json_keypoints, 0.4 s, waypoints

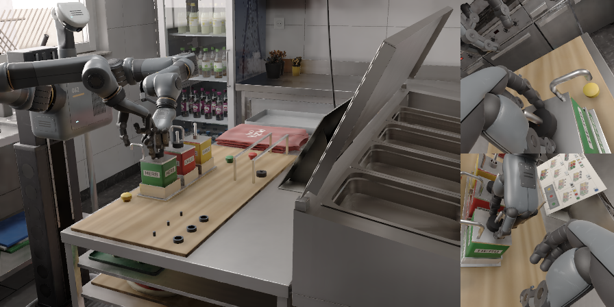R 528 -279 234, -2 -2 -100, 58 81 -3, 36, tips 17 21 124, 26 73 125, 6 73 125, -13 40 66. L 510 -142 156, -1 1 -100, -28 96 2, 26, tips 16 -17 124, 26 -74 125, 6 -44 64, -13 -42 58. Base. Camera 1390 -1450 649, -41 86 -31, 90 43 -2
{"right": {"points": [530.5, -276.9, 353.5, 511.6, -301.8, 234.3, 544.5, -256.2, 232.8], "thumb": [16.9, 20.6, 123.7], "index": [25.9, 73.4, 124.9], "middle": [5.6, 73.3, 124.5], "ring": [-13.1, 40.3, 66.3]}, "left": {"points": [510.7, -143.6, 275.8, 503.6, -119.9, 156.2, 516.4, -163.7, 155.5], "thumb": [16.1, -17.1, 124.0], "index": [26.0, -74.1, 125.0], "middle": [5.6, -44.4, 64.3], "ring": [-13.4, -41.7, 58.0]}, "base": [0.0, 0.0, 0.000]}

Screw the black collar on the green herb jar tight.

{"right": {"points": [530.2, -277.9, 353.4, 511.2, -301.9, 234.0, 544.9, -256.6, 232.9], "thumb": [17.0, 21.2, 123.6], "index": [26.2, 73.2, 124.9], "ring": [-13.4, 39.9, 66.1]}, "left": {"points": [508.4, -142.6, 275.9, 486.7, -129.7, 156.1, 529.0, -152.5, 155.7], "thumb": [16.3, -15.4, 123.9], "index": [25.7, -75.8, 124.9], "middle": [5.6, -44.2, 74.1], "ring": [-13.3, -40.5, 65.7]}}
